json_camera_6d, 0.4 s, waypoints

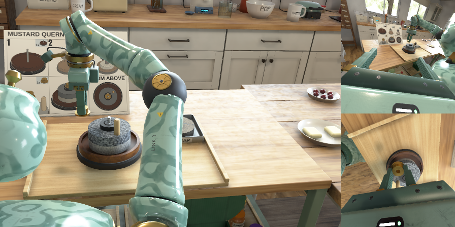R -237 -18 941, -7 88 46, -12 -47 87, 29. L -567 78 476, 37 -34 86, 92 26 -29, 110. Base. Camera 1457, 6 -89 -46
{"right": {"position": [-0.237, -0.018, 0.941], "rotation": [-0.990, -0.009, -0.139, -0.118, -0.470, 0.875], "gripper": 0.029}, "left": {"position": [-0.567, 0.078, 0.476], "rotation": [0.128, -0.903, -0.410, 0.920, 0.263, -0.292], "gripper": 0.110}, "base": [0.000, 0.000, 0.000]}

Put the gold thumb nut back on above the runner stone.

{"right": {"position": [-0.175, -0.023, 0.966], "rotation": [-0.949, 0.087, -0.304, -0.309, -0.462, 0.831], "gripper": 0.000}, "left": {"position": [-0.566, 0.078, 0.476], "rotation": [0.128, -0.903, -0.410, 0.920, 0.263, -0.291], "gripper": 0.110}, "base": [0.000, 0.000, 0.000]}
